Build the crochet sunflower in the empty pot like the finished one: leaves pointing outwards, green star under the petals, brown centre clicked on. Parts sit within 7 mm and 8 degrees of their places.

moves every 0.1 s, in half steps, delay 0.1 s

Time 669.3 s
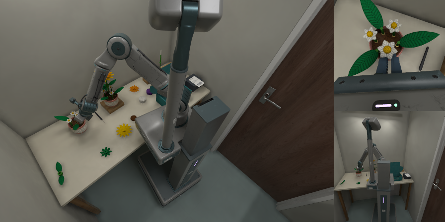C552 R382725396449584516532502595007e456605417

R499506503
R502506499
R502504499
hold
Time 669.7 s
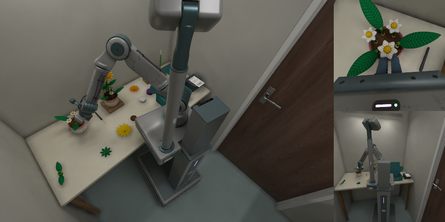C552 R381726396449584516532502595007e455606417

hold
hold
hold
hold
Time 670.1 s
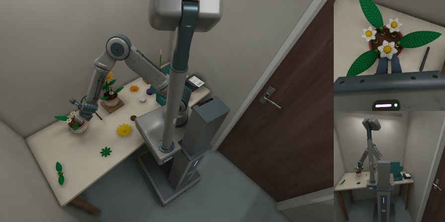C552 R381726396449584516532502595007e455606417

hold
hold
R500512500
R500524500
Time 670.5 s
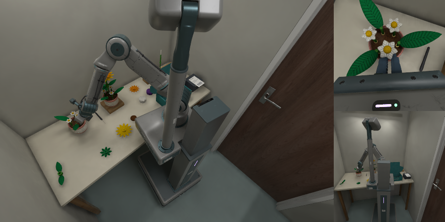C552 R381726396449584516532502595007e455606417

R500528500
R500524500
R502518499
R500512500
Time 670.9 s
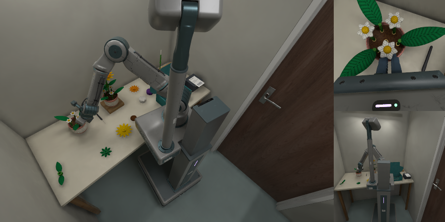C552 R381732396449584516532502595007e452610418

hold
hold
hold
hold
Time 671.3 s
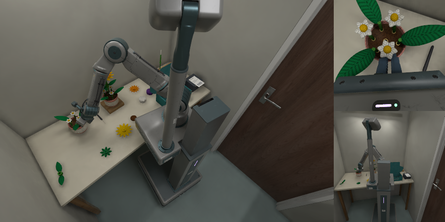C552 R381733396449584516532502595007e451611418

hold
hold
hold
hold
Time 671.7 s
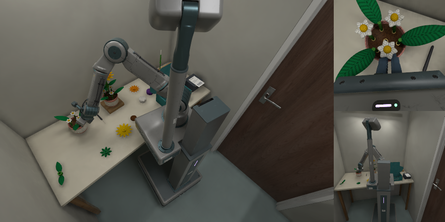C552 R381733396449584516532502595007e451611418

hold
hold
hold
hold
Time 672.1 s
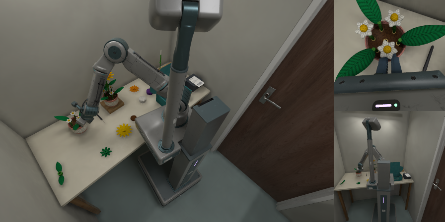C552 R381733396449584516532502595007e451611418

hold
hold
hold
R502502499500498500511
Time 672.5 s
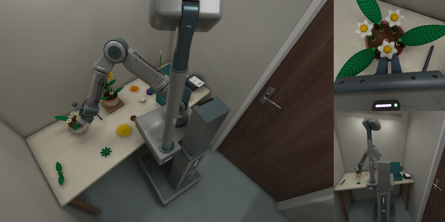C552 R381733396449584516532502595007e451611418

hold
hold
hold
R501498502
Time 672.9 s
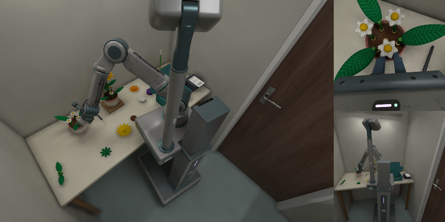C552 R381733396448584516532502595018e451611418

R510484499
R523466494
R535452490499502498500
R540446492499504498500
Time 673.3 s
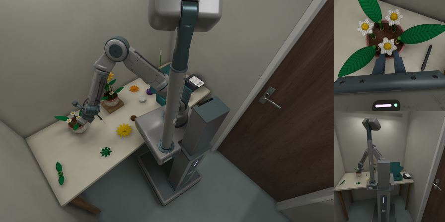C552 R384730396448584516532502595018e454608418

R550436510499510496500
R564422530498516494500
R574414548497520492500
R576414560497524491500
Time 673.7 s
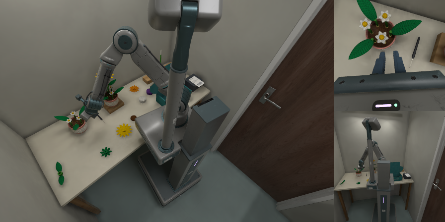C552 R394716398452586518538502592018e466594416

R575420569494526489500
R577424574494526489500
R577428579495526491500
R577430581495526491500
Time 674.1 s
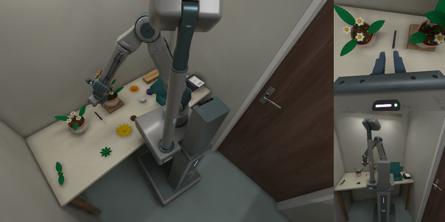C552 R411698412461589523554502584018e490580415

R579436585495526491500
R579440586495524493500
R580446588496524495500
R581450590496524495500
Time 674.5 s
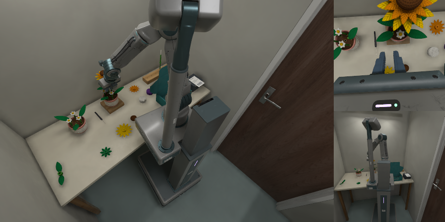C552 R428684430471592526569501572018e511572409

R581458592496524495500
R583464596497522497500
R583472598499520498500
R583478598499518498500
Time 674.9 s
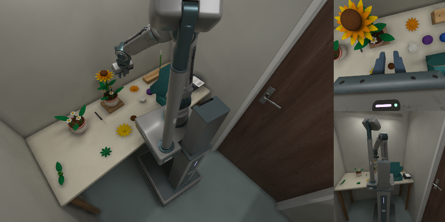C552 R445675450478593528581501559018e522571397

R582488600499516498500
R579494603499514498500
R578500606502512499500
R578506606502510499500
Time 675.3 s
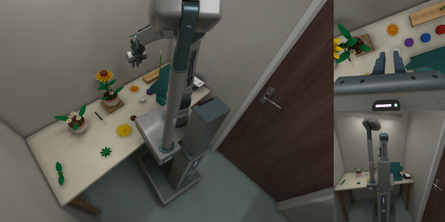C552 R463672471482594530587501549018e524570398

R575514605502506499500
R572518606502504499500
R568524608
R565528606502500499500
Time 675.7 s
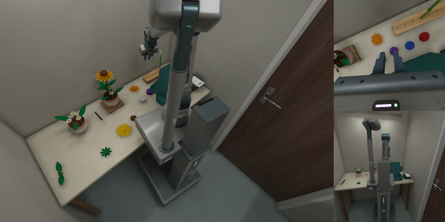C552 R479674494484594531590501544018e522571410

R563534607502496499500
R562536608502496499500
R559542606502496499500e520534599
R554548604502494499500
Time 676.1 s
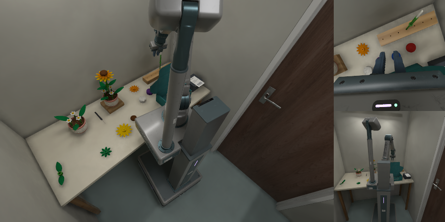C552 R493681517483593531589501546018e523576430

R545554597
R533556586502496499500
R516552562
R503544537500500500500
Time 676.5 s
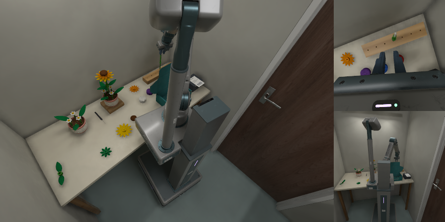C552 R503692538482593531587500549018e528585450

R494534519
R491526512
R496516506
R499506503
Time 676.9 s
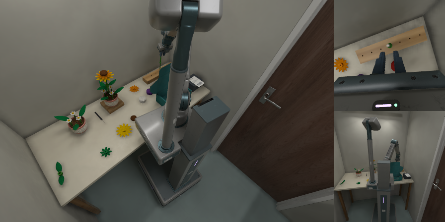C552 R503700544482593531587500549018e528591458

hold
hold
R496512506500500500510
R493524511
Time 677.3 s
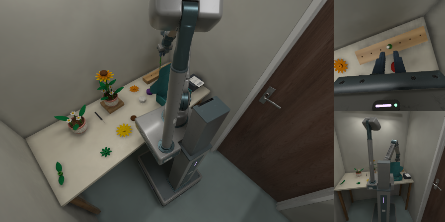C552 R503701545482593531587500549020e528592459

R494530513
R493530511
R493530511
R493528511
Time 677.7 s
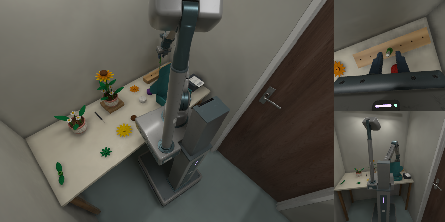C552 R501708547482593531587500549028e527595463

R496518508
hold
hold
hold
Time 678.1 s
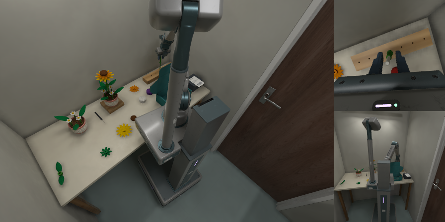C552 R500711549482593531587500549028e526598466

R500500500500498500479
hold
hold
hold
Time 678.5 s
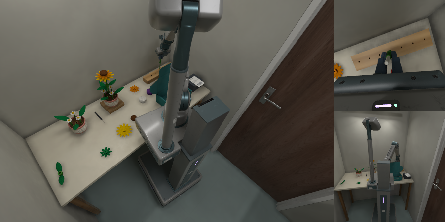C552 R500711549482593531587500550010e526598466

R500496500
R500476500500500500497
R500454500
R499444498
R497442497
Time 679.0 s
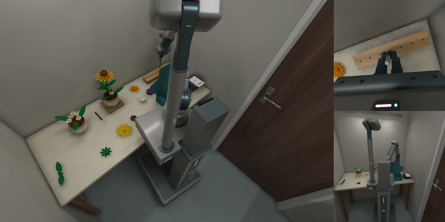C552 R500706549482593531587500550010e526596464

R481442481503502501500
R459440462
R436440438505502502500
R421442426505502502500
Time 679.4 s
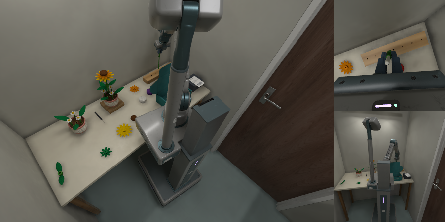C552 R496694545482593532587500549010e524589455

R417444421505502502500
R417444421505502502500
R416444419506502504500
R416442419506500504500
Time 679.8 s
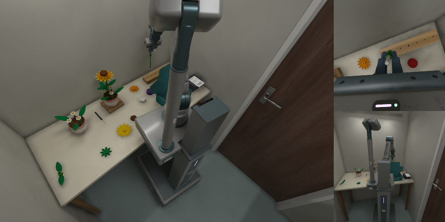C552 R479681528481591537588499548010e517579438

R417442421505500502500
R419440421505500502500
R421440420505500502500
R421436420506498504500
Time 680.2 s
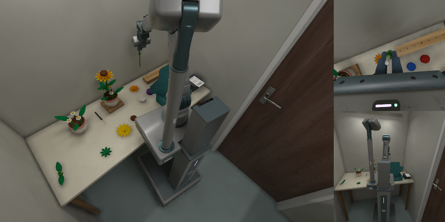C552 R461669511479589541588499547010e515574421

R423434421506496504500
R423432421506496504500
R426430422506496504500
R426428422506494504500
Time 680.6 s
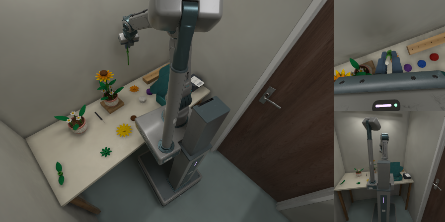C552 R444654493475586545587500549010e517572410

R429428419503492503500
R428430417503490503500
R428434415503490503500
R429440413503490503500
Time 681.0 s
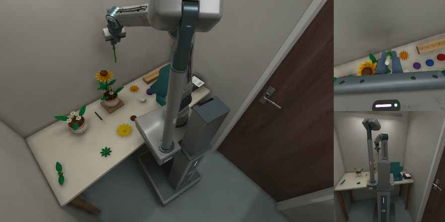C552 R428639476471584546584500554010e519571404

R427452407503488501500
R425466401502488499500
R423488398499490498500
R425510397496490499500
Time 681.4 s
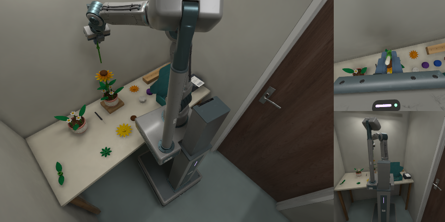C552 R412628456466582545580499560010e516571404

R430532399495492498500
R434550403494494496500
R435566406492496494500
R439576411491498493500
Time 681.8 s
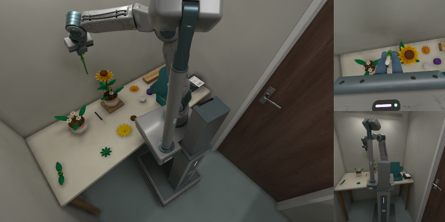C552 R397634434466585541576500565010e504574407

R445582416491500493500
R448586419491500493500
R449590423491500493500
R450594424491500493500
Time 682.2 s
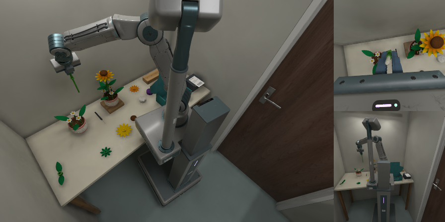C552 R385651415471589535576499565010e487580408

R453596428492500494500
R458598434492500494500
R472600457492500496500e440546498
R486596478e456538503
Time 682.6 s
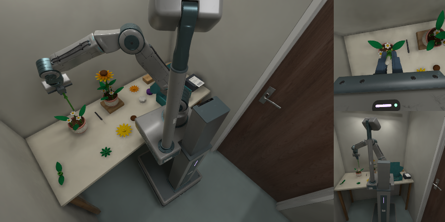C552 R374672399476593529576499565010e469591406

R497576492
R501554497500498500500
R500538500
R501528502
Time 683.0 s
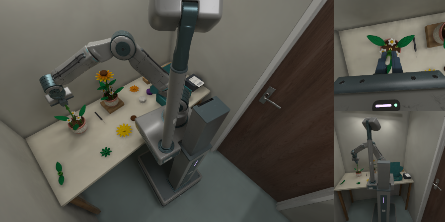C552 R372689396477593528576500565010e462597406

R503516501
hold
hold
hold
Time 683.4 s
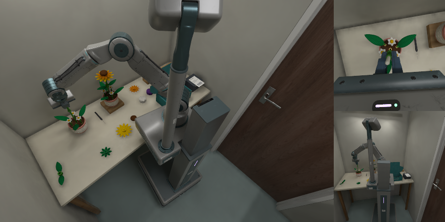C552 R373693396477593528576500565010e461598406

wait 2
R497504503
R494510506
R496510506
R499506503
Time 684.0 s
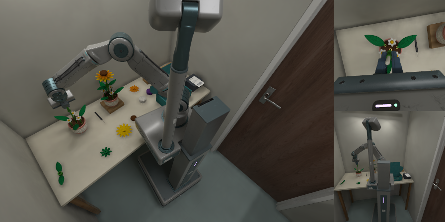C552 R372694397477593528576500565010e460599406

R501504502
R499506503
R501506502
R502506499
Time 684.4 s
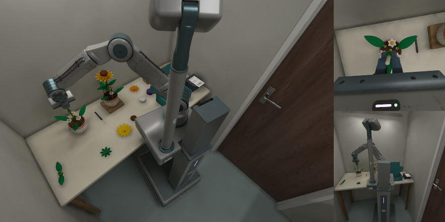C552 R371696398477593528576500565010e459600406

hold
hold
R500506500
hold
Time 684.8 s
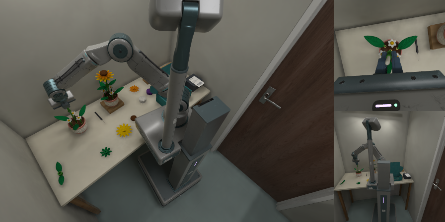C552 R372696397476593528576500565010e459599406

hold
hold
hold
hold
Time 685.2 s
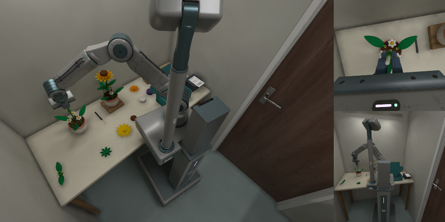C552 R372696397476593528576500565010e459599406

hold
R500500500
R500494500
hold
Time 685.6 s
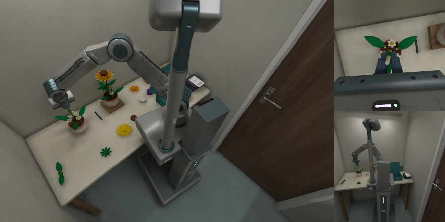C552 R372696397476593528576500565010e459599406

R502498499
R500504500
R499506503
R501506502
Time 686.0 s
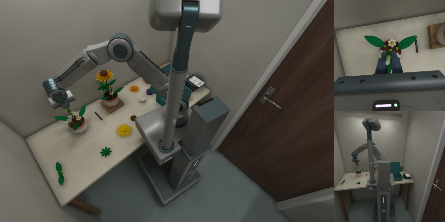C552 R372695397477593528576500565010e459599406

R502506499
hold
hold
hold
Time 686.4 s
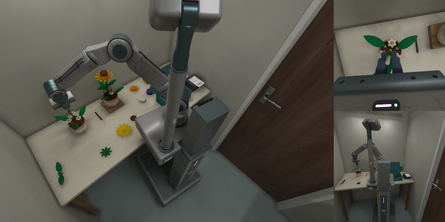C552 R372697397477593528576500565010e459600406

hold
hold
hold
hold
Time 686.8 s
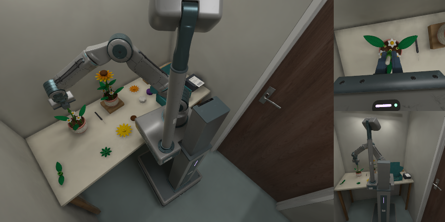C552 R372696397477593528576500565010e459600406

hold
R501512502
R501524502
R500528500
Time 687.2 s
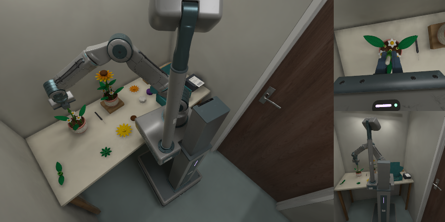C552 R372697398477593528576500565010e459600406

R500524500
R500518500
R500512500
hold
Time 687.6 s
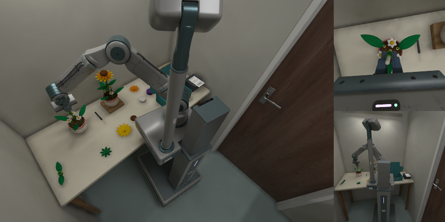C552 R372703398477593528576500565010e457602405

hold
hold
hold
hold
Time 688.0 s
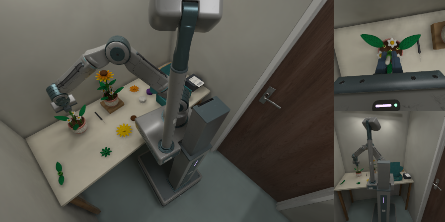C552 R371703397476593528576500565010e457602405

hold
hold
hold
hold
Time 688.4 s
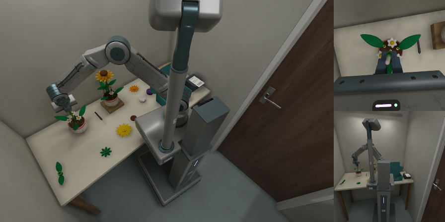C552 R371703397476593528576500565010e457602405

hold
hold
hold
R500502500500500500519
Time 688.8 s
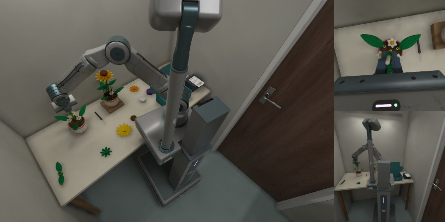C552 R372703397476593528576500565010e457602405

hold
hold
hold
R502494499
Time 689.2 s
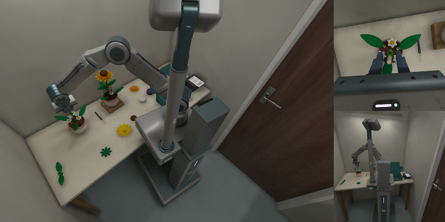C552 R371703397477593528576500565029e456602405

R508476493
R514458485498500501500
R517448477492500503500
R518446472484498503500
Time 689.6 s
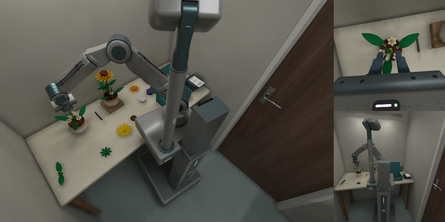C552 R373699396476593527576500565029e459600405

R519452459465492498500
R522466443449486493500
R518496430441484495500e508508582
R511526418439488496500
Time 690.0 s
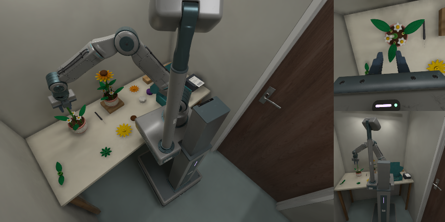C552 R377689387477597504572515567029e466594412

R503552408439502490500
R492568401443514482500
R485578397453524474500
R480580395464530470500
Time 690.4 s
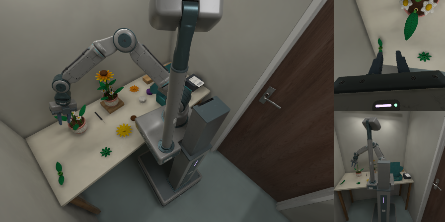C552 R378698368482591463575537555029e459605426

R478580397472534468500
R477580400478534468500
R476582402482536468500
R477582404484534467500
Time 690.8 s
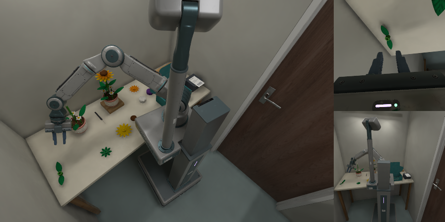C552 R373715346492584446592527528029e444624419

R480580414489530470500e460592440
R483572429493526473500e470584445
R489558451495518480500
R496546470496508489500
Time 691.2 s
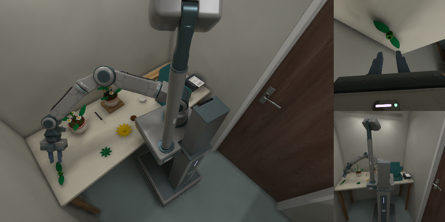C552 R369731328498580440600506504029e435643406

R501534485498502494500
R501526491
hold
hold
